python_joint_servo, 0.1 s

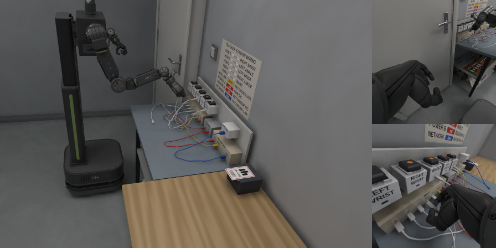R joints 15 11 2 96 -16 -74 79, 583 -337 108, 46 16 -87, 32 -95 -1, 1, tips 16 29 90, 15 47 92, 6 38 53, -9 36 47, -18 35 43. L joints -51 40 45 131 95 -67 -9, 271 317 181, -14 -51 -85, -96 26 0, 11, tips 14 -23 90, 14 -56 91, 5 -36 62, -9 -34 56, -18 -33 50. Torso joints 781. Base. Camera 4 -1889 843, 32 81 -49, 94 -32 10
right.servo_j([0.267, 0.185, 0.038, 1.673, -0.279, -1.291, 1.375])
right.gripper.move(0.001)
right.move_thumb(0.016, 0.029, 0.090)
right.move_index(0.015, 0.047, 0.092)
right.move_middle(0.006, 0.038, 0.053)
right.move_ring(-0.009, 0.036, 0.047)
right.move_little(-0.018, 0.035, 0.043)
left.servo_j([-0.887, 0.704, 0.781, 2.291, 1.651, -1.161, -0.152])
left.gripper.move(0.011)
left.move_thumb(0.014, -0.023, 0.090)
left.move_index(0.014, -0.056, 0.091)
left.move_middle(0.005, -0.036, 0.062)
left.move_ring(-0.009, -0.034, 0.056)
left.move_little(-0.018, -0.033, 0.050)
torso.move(0.781)
base.move(0.000, 0.000, 0.000)

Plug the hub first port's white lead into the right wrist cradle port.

right.servo_j([0.454, 0.100, 0.046, 1.457, -0.531, -1.417, 1.574])
right.gripper.move(0.000)
right.move_thumb(0.017, 0.049, 0.077)
right.move_index(0.021, 0.027, 0.076)
right.move_middle(0.006, 0.037, 0.053)
right.move_ring(-0.009, 0.036, 0.046)
left.servo_j([-0.886, 0.704, 0.780, 2.289, 1.651, -1.161, -0.153])
left.gripper.move(0.010)
